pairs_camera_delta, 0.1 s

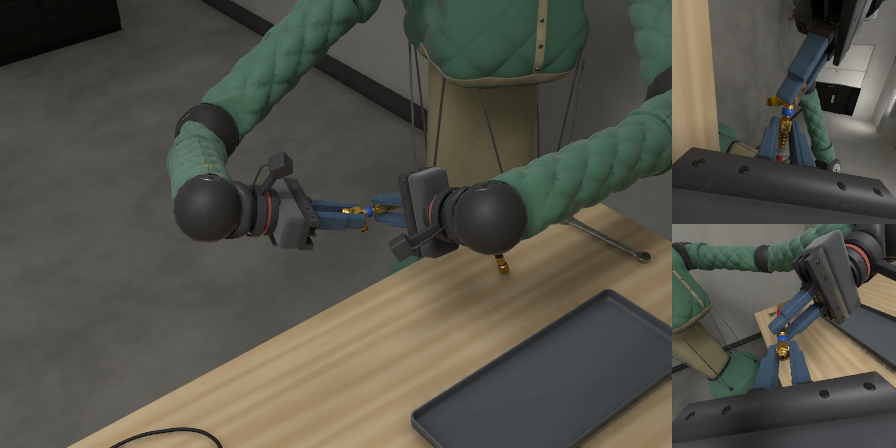R 24 -11 1137, 91 4 41, 32 55 -77, 15. L 67 -22 1146, -57 -7 82, -20 -96 -22, 15. Camera 1663, -5 -80 -60

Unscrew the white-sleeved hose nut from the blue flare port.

R: position x=-2 y=+0 z=+0 rotation rx=+0.2 ry=+0.1 rz=-0.4 grip=-15 | L: position x=+1 y=+0 z=+1 rotation rx=+13.9 ry=-4.0 rz=+3.5 grip=-15
